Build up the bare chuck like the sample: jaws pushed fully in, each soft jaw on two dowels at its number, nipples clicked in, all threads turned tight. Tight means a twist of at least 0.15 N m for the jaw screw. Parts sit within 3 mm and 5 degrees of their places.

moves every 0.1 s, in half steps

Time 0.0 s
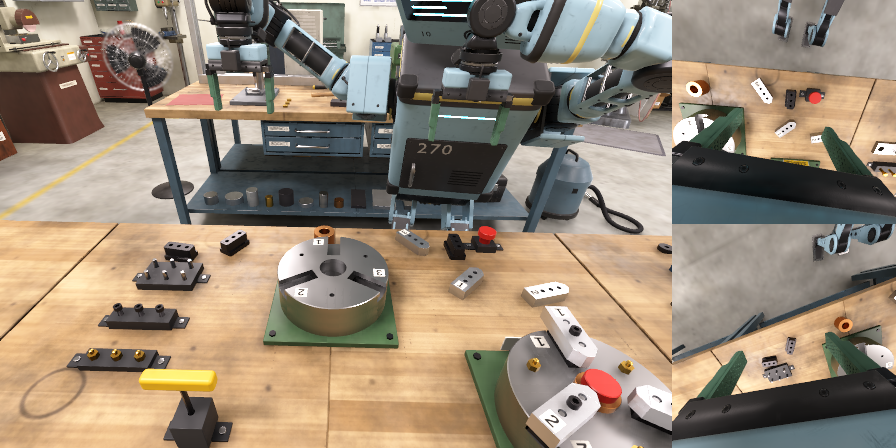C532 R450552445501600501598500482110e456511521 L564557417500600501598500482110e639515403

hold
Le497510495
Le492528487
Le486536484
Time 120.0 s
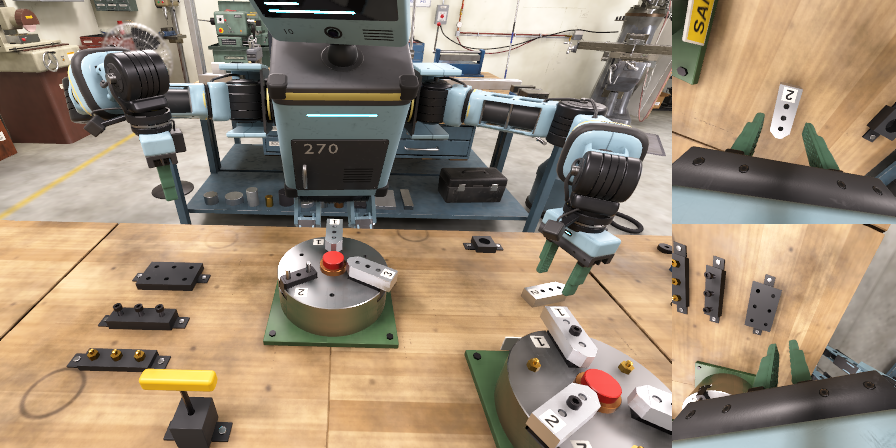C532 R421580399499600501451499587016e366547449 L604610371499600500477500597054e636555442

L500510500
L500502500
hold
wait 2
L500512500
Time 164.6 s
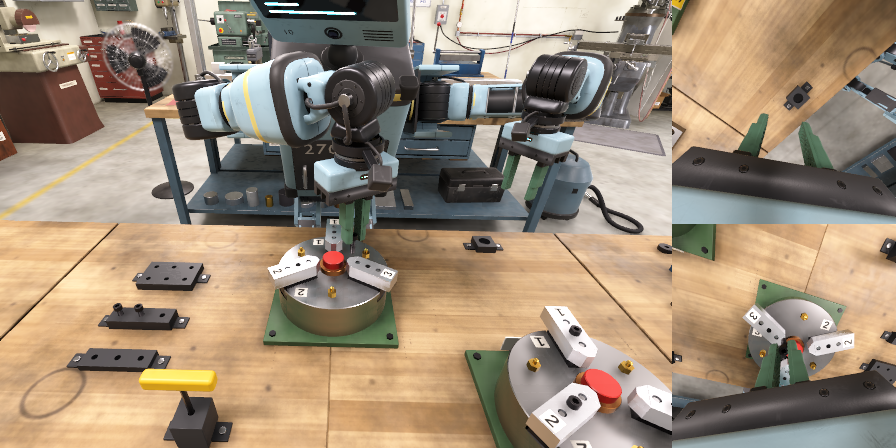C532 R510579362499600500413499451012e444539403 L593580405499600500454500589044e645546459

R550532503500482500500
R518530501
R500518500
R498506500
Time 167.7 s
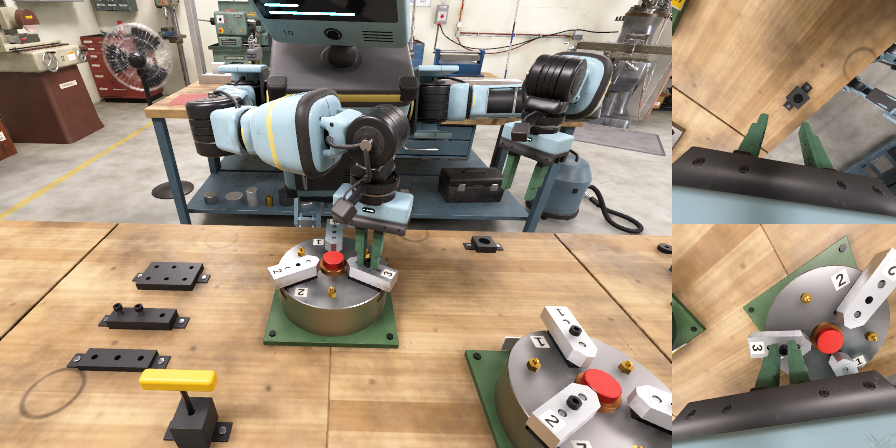C532 R514592362499600499406500535012e449546403 L592580405499600500454500589044e645546459

R500500500500616500500
R500500500500616498500
R500500500500614498500e498496500
R500500500500614500500
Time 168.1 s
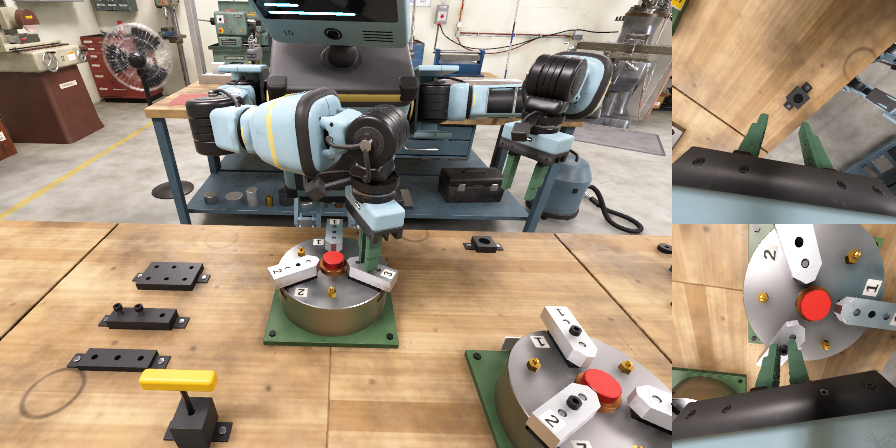C532 R514592362499600499478501597012e449545403 L592580405499600500454500589044e645546459

R500500500500616500500
R500500500500616500500e502496500
R500500500500616500500
R500500502500616498500
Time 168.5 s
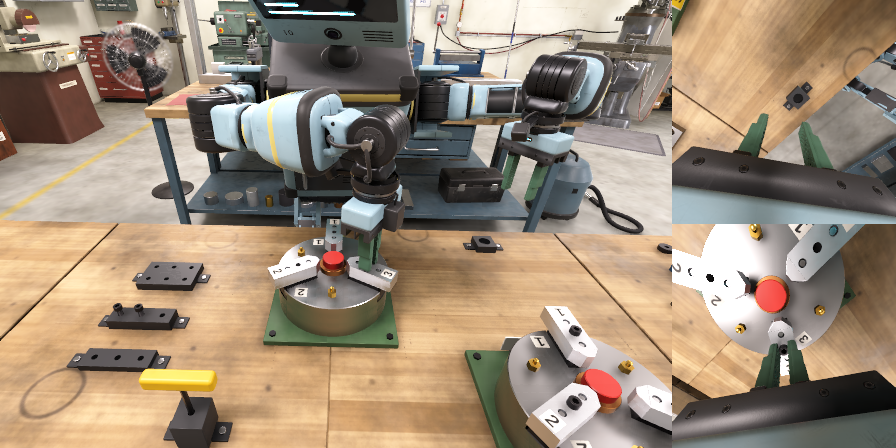C532 R514592362499600499562502579012e449544403 L592580405499600500454500589044e645546459

R500500502500616498500e498492500
R500500502500618500500
R500500502500616500500
R500500502502614498500e502496498
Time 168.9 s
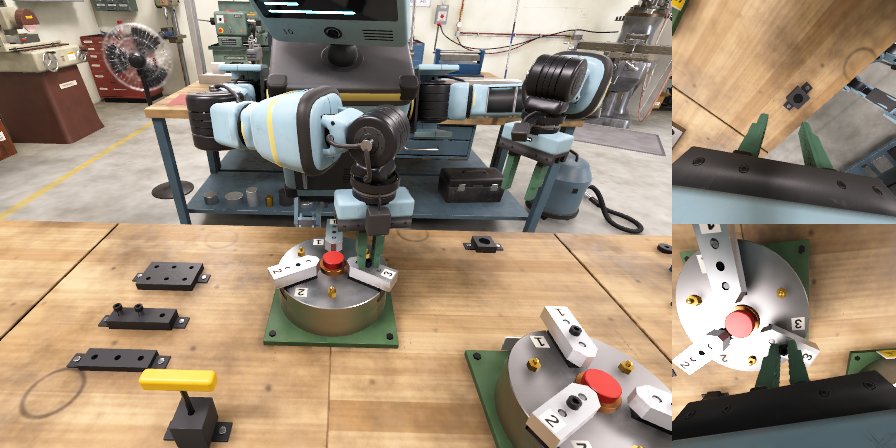C532 R514592362499600499600501502012e449544403 L593580405499600500454500589044e645545459

R500500502502616498500
R500500502500616500500
R500500502500616500500e498492502
R500500502500616500500
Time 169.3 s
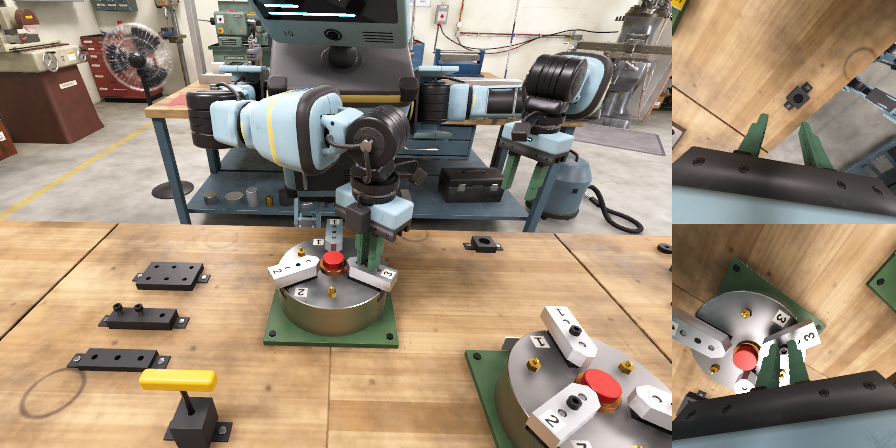C532 R514592362499600499565500424012e449542403 L593580405499600500454500589044e645546459

R500500502500616500500
R502500502500608498510e502494498
R502500502500568498507
R500500500500524500500
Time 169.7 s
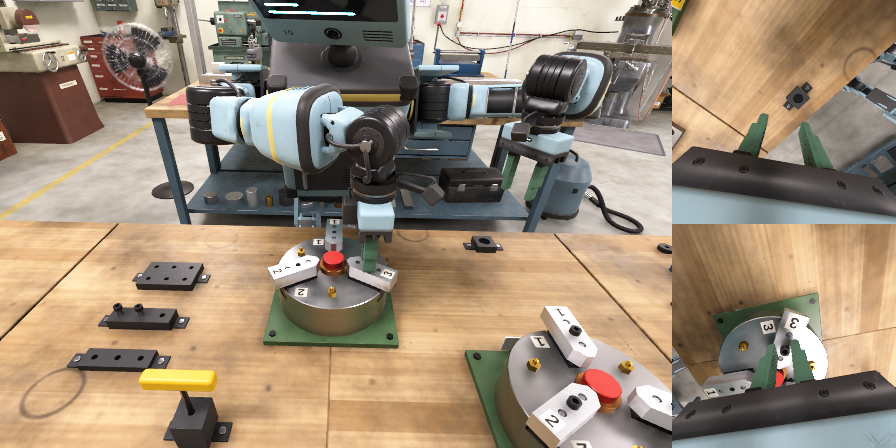C532 R514592362499600499500499400020e448541403 L592580405499600500454500589044e645546459

hold
hold
hold
R500498500500450500500
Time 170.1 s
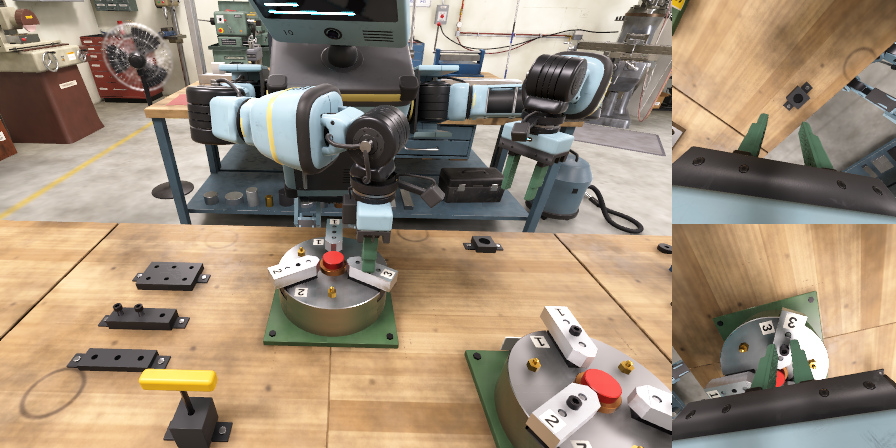C532 R514592362499600499500499400019e449541403 L593580405499600500454500589044e645546459

R500498500500402500500
R500500500500386500500e502504498
R500500500500384500500
R500500500500382500500
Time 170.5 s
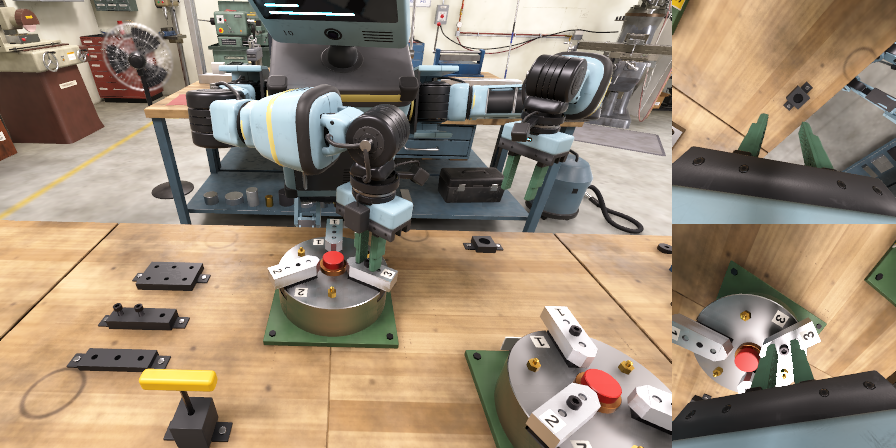C532 R514591362499600499577500436019e449543403 L593580405499600500454500589044e645546459

R500500500500384500500e500504500
R500500500500384500500
R500498500498384500500
R500500500498384502500e500498500
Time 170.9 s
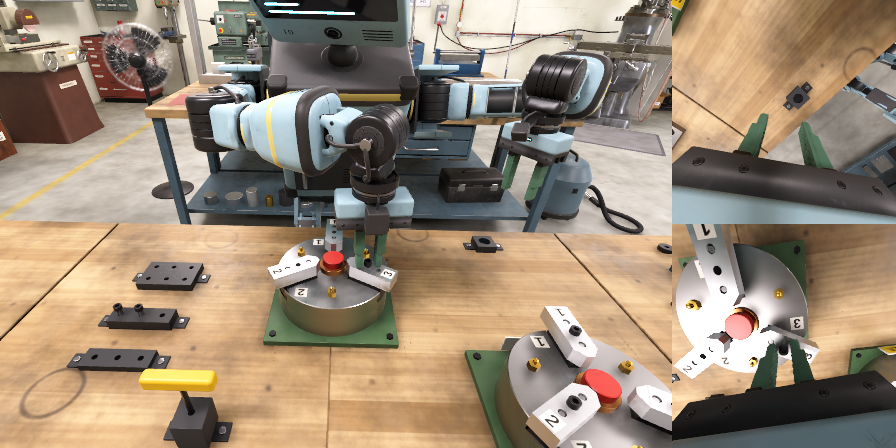C532 R514591362499600499598501519019e449544403 L592580405499600500454500589044e645546459

R500500500500384502500
R500500500500384500500
R500500500500384500500e498504500
R500498500500384502500
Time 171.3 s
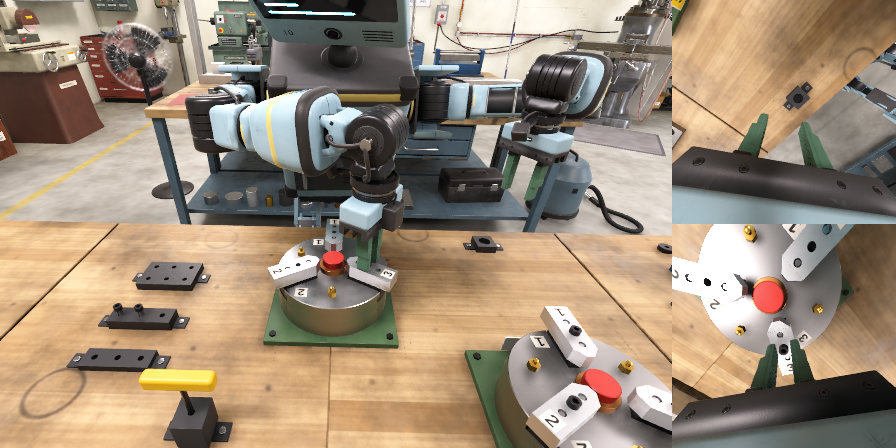C532 R514591362499600499556501583019e448544403 L593580405499600500454500589044e645546459

R500498500500384502500
R500500500500384500500e498502500
R500500500500384500500
R500498500500384500500
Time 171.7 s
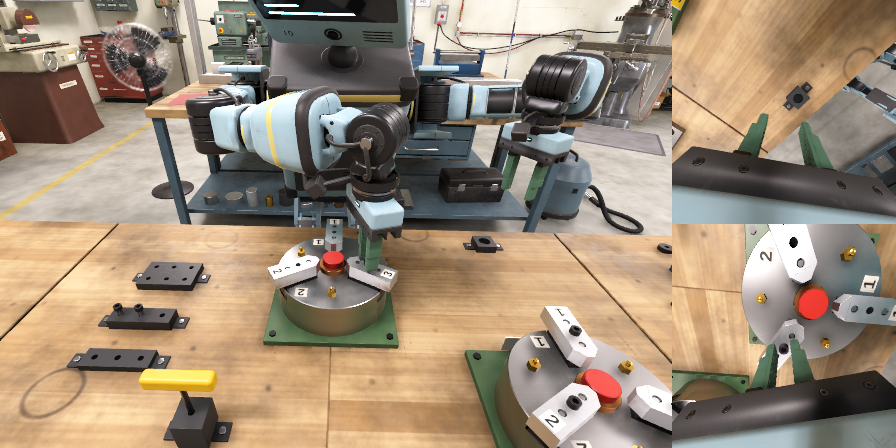C532 R514591362499600499461501592019e449545403 L592580405499600500454500589044e645546459

R500500500500384500500e500500500
R500500500500384500500
R500498500498384500500
R500500500500384500500e500502500
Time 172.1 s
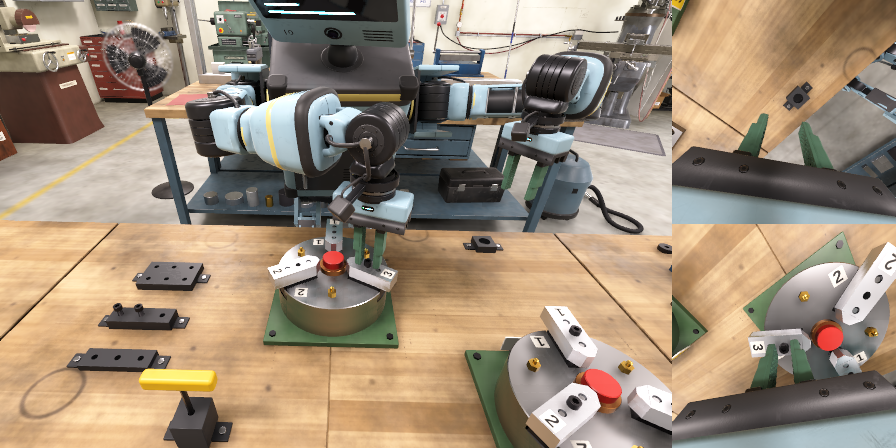C532 R514591362500600499404500528019e449546403 L592580405499600500454500589044e645546459

R500500500500384502500
R500500500498384500500
R500500500500392500500e500500500
R500500500500434500500
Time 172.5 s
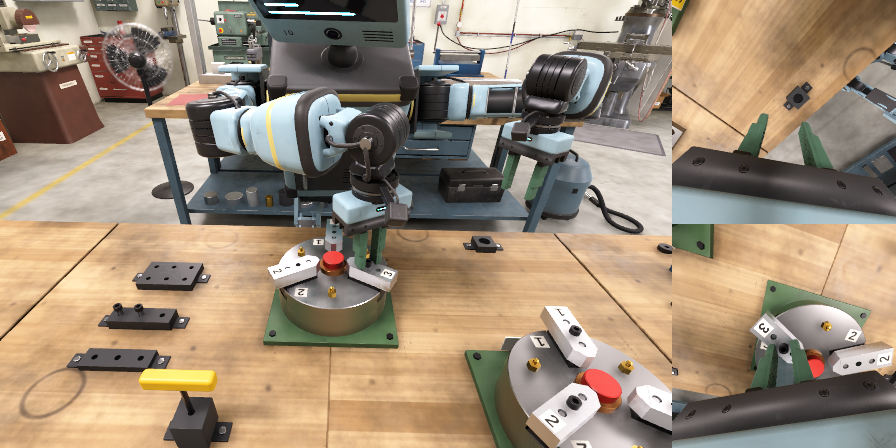C532 R514591362499600499414499449019e449546403 L592580405499600500454500589044e645546459

R502498500500478500481
hold
R500500500
hold
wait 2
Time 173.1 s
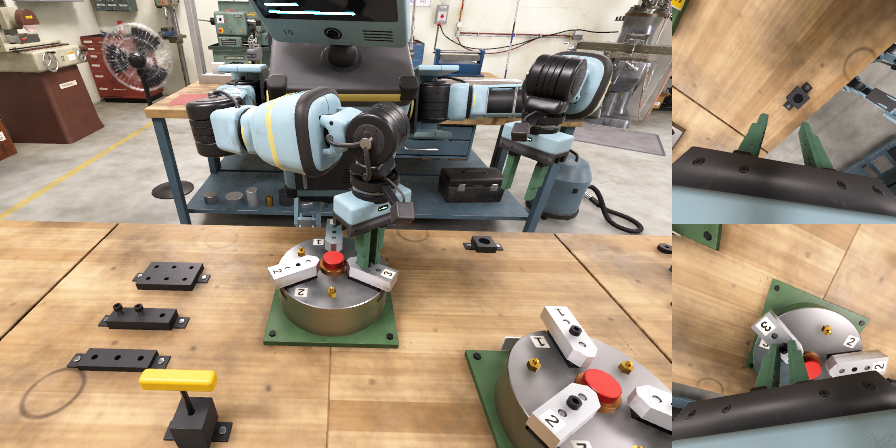C532 R514591362499600499416499446012e449546403 L592580405499600500454500589044e645546459

R500500500500548500500
R500500500500598500500e500496500
R500500500500614500500
R500500500500616500500
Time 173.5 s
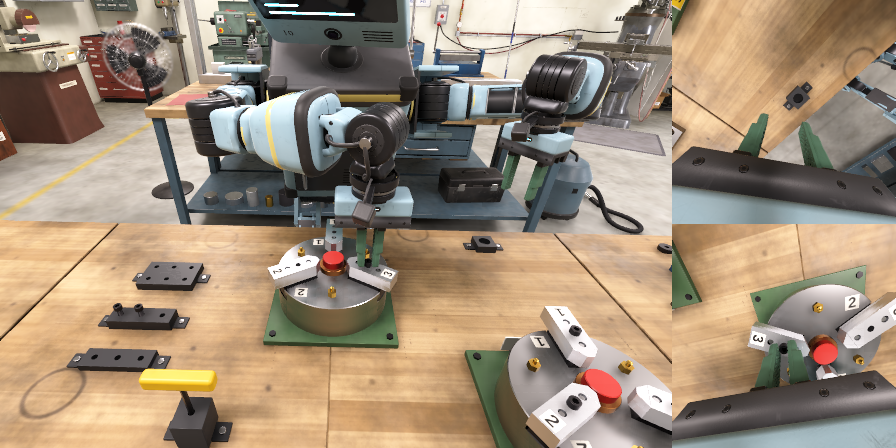C532 R514591362499600499401500513012e449546403 L593580405499600500454500589044e645546459

R500500500500616500500e500496500
R500500500500616500500
R500500500500616500500
R500500500500616500500e502494500
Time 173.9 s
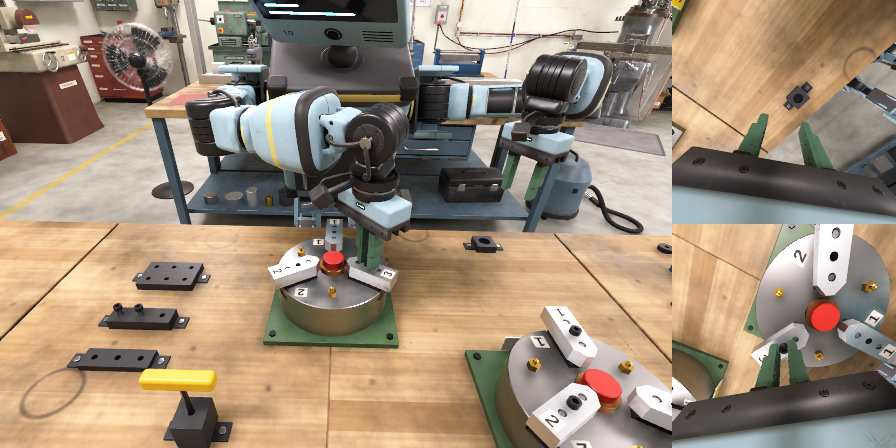C532 R514591362499600499447501585012e449546403 L593580405499600500454500589044e645546459

R500500502500616500500
R500500502500618500500
R500500500502616500500e502494502
R500500502502616498500
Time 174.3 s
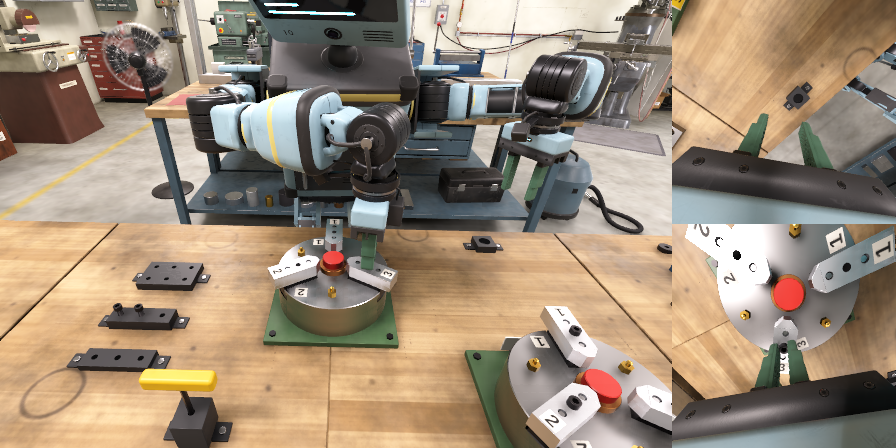C532 R514591362499600499533502594012e449544403 L593580405499600500454500589044e645546459

R500500502500616500500
R500500502500616500500e502492500
R500500502500616498500
R500500502500616498500
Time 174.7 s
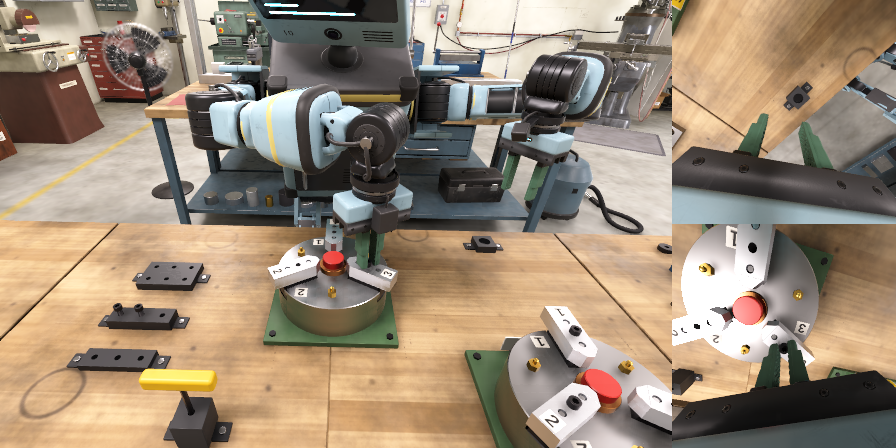C532 R514591362499600498594501534012e448543403 L593580405499600500454500589044e645546459

R500500502502616500500
R500500502502616498500e504494499
R500500502500616498500
R500500502500616500500
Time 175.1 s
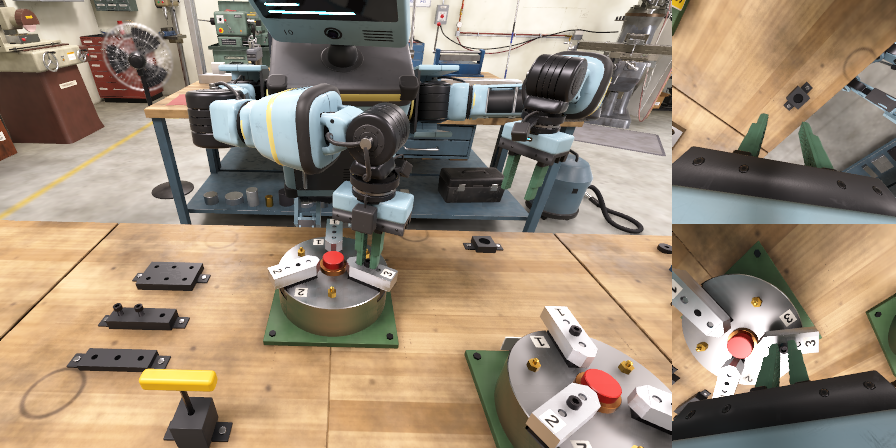C532 R514591362499600499586500449012e449543403 L592580405499600500454500589044e645546459

R500500502500616498500e498494500
R500500502500616498500
R502500502500616498500
R502500502500608500510e502494500
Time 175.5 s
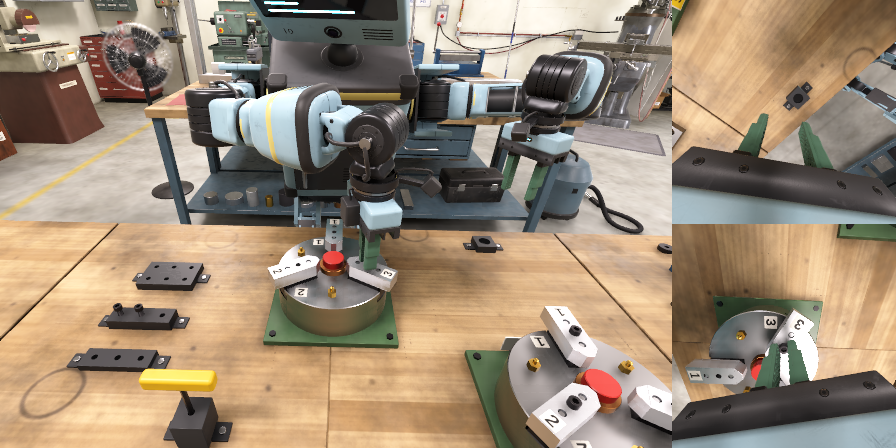C532 R514591362499600499515499401012e448542403 L592580405499600500454500589044e645545459

R502500502500566500507
R500500500500522500500
hold
R500500500500492500500
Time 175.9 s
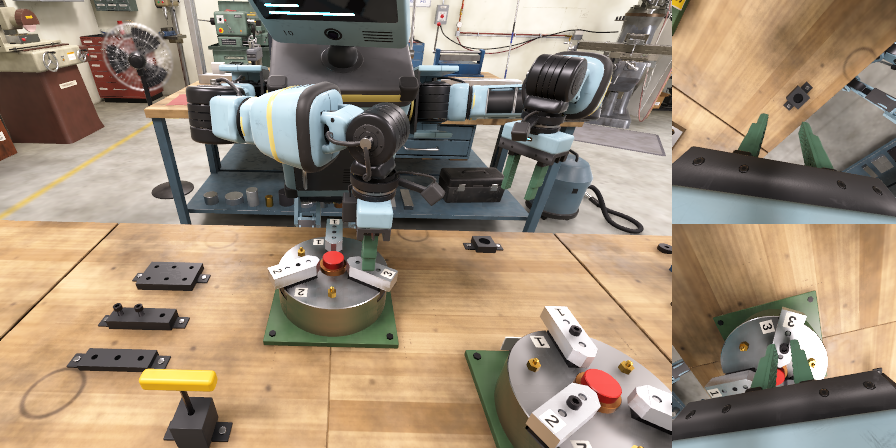C532 R514591362499600499496499400019e449541403 L593580405499600500453500589044e645546459

R500500500500452500500
R500500500500406500500e498504500
R500500500500386500500
R500500500500384500500
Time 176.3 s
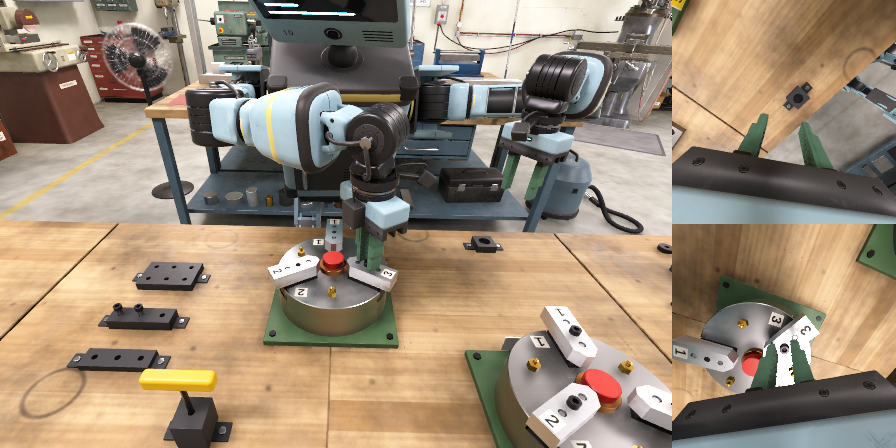C532 R514591362499600499561500421019e448542403 L592580405499600500454500589044e645546459

R500502500500384500500e502502498
R500500500500384500500
R500498500500384502500
R500500500500384502500e502504500
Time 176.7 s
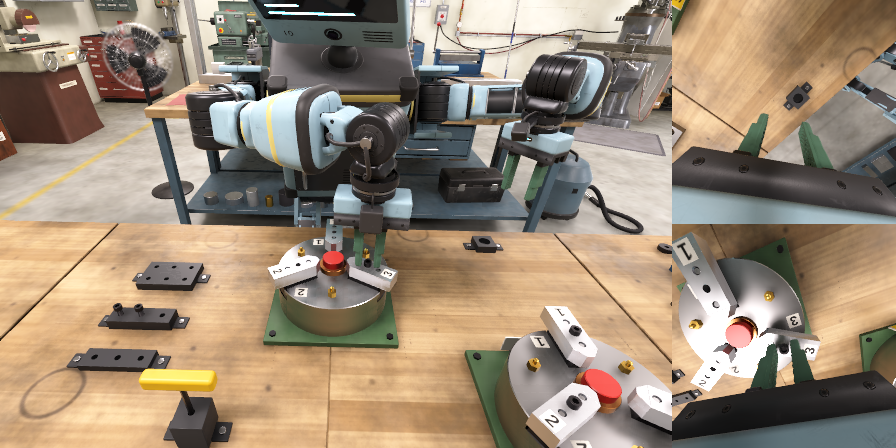C532 R514591362499600499600501497019e449543403 L593580405499600500454500589044e645546459

R500502500500384500500
R500500500500384500500
R500500500500384500500e500500500
R500500500500384500500
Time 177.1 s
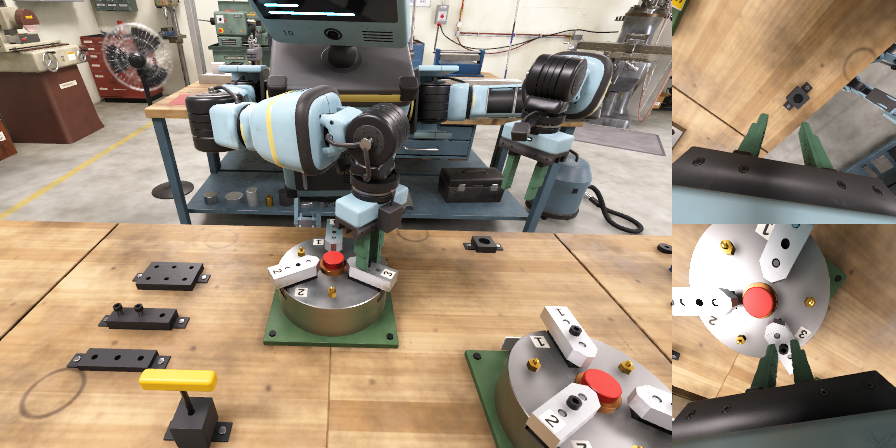C532 R514591362499600499565501576019e449544403 L592580405499600500454500589044e645546459

R500500500500384500500
R500502500500384502500e502502500
R500500498498384502500
R500498500498384500500
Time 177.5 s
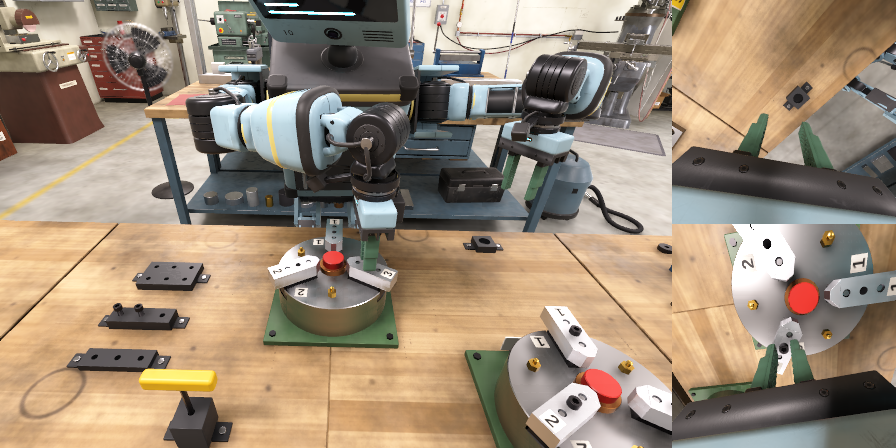C532 R514591362499600498483501598019e449545403 L593580405499600500454500589044e645546459

R500500500500384500500e498504500
R500500500500384500500
R500500500500382500500e500496500
R500500500500382502500
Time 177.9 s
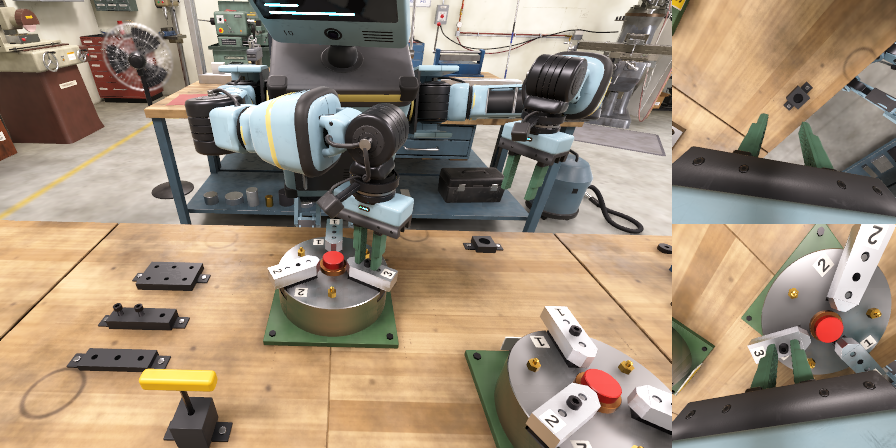C532 R514591362499600499418500558019e448545403 L593580405499600500454500589044e645546459

R500500500500384500500
R500502500500384500500
R500500500498384500500e498496500
R502500500500392500500
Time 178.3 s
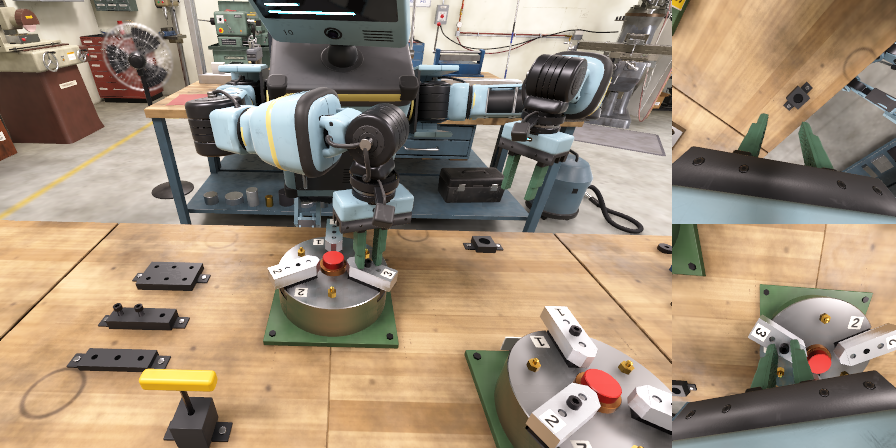C532 R514591362499600499407499463019e449546403 L592580405499600500454500589044e645546459

R500500500500434500500
R500500500500478500481
hold
hold
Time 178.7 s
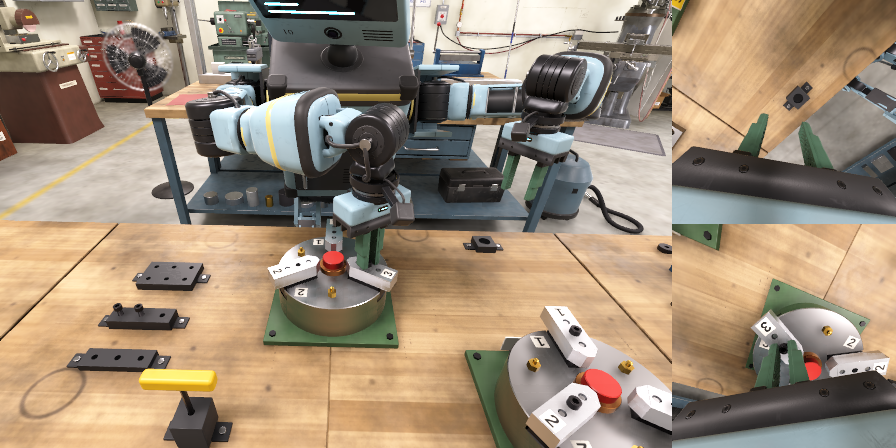C532 R514591362499600499416499446012e449546403 L592580405499600500454500589044e645546459

hold
hold
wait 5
R502498500500548500500
R502498500500598500500
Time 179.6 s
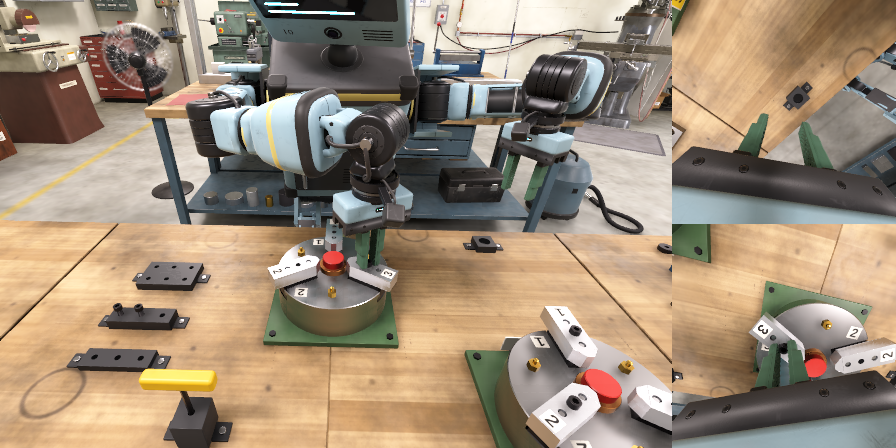C532 R514591362499600499405499469012e449546403 L592580405499600500454500589044e645546459

R500498500500616500500e500496500
R500498500500616500500
R500498502500616500500
R500498502500616500500e500494500
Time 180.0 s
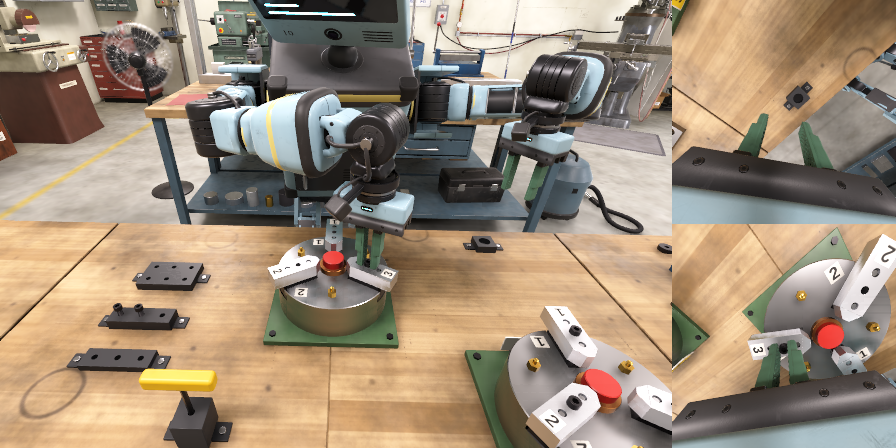C532 R514591362499600499416500554012e449546403 L593580405499600500454500589044e645546459

R500498502500616500500
R500498502500616500500e502494500
R500498500502616500500
R500498500502616498500e502494500
